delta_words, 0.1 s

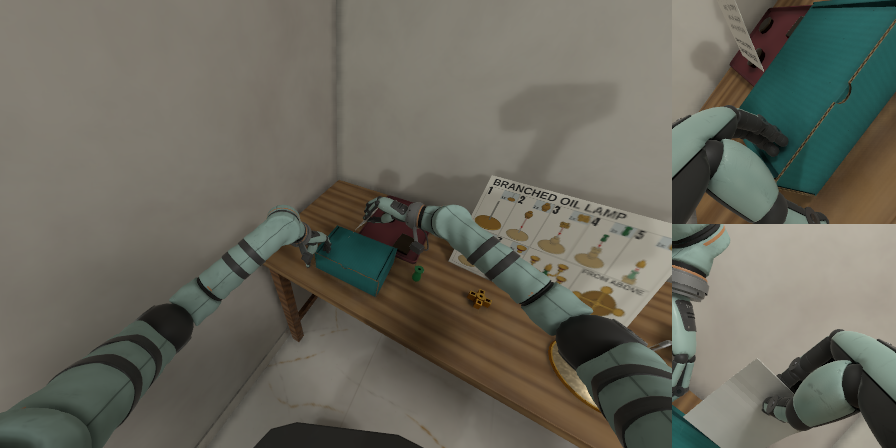R 84 398 472, -56 74 37, -61 -67 43, 0, tips 13 34 104, 18 42 105, 3 43 105. L -59 521 436, -5 100 -4, -65 -6 -76, 67, tips 13 0 104, 18 -79 105, 4 -78 104. Base. Head 5 37. Camera 612, -1 67 75, 100 1 0

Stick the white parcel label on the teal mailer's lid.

R left 19 down 12 near 7 tipaway 2 ccw 4 tipleft 2t502511496i500493497m501496497 L left 1 down 4 tipaway 0 close 1t500500500i500500501m500500500 B500500500 E500500
